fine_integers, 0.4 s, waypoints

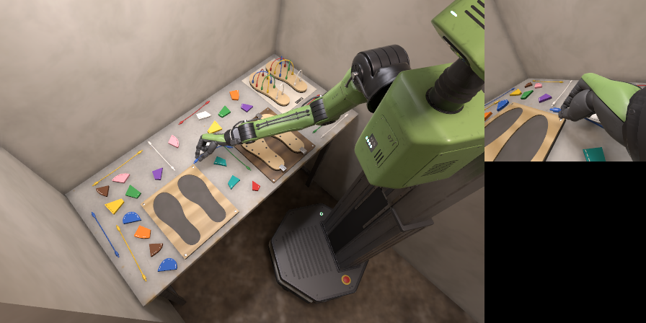R 536 -336 73, 63 38 -67, 62 -77 14, 0, tips 15 39 125, 16 55 126, 7 44 68, -10 41 60. Base. Camera 515 288 1105, -12 -48 -87, -97 22 1
53614,-33573,7309,-25708,-9886,-11982,0,1523,3935,12544,1608,5479,12615,663,4385,6804,-976,4097,6040,0,0,0

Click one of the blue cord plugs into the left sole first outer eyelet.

50595,-36316,15092,-25796,-10630,-11851,0,1623,5030,12245,1809,4573,12316,663,4384,6604,-976,4197,5840,0,0,6
